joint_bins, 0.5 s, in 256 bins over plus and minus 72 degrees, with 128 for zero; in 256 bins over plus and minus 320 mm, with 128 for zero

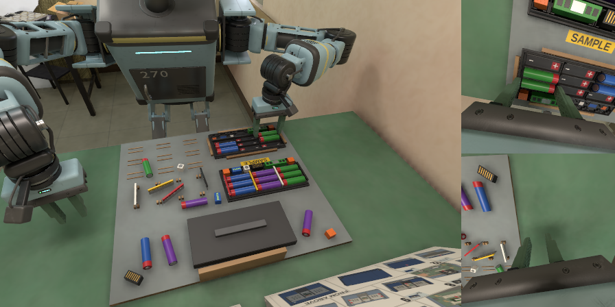R joints 140 18 -116 58 -64 83 17, 655 -180 96, 0 0 -100, 30 -95 0, 28. L joints 119 74 -85 135 91 -92 -112, 372 310 36, 0 0 -100, 12 -99 0, 69. Torso joints 343. Base. Camera 964 91 546, -70 12 -71, 14 99 3

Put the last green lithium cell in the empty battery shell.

128 128 128 128 128 128 128 66 131 124 131 127 133 124 135 161 128 128 128 128
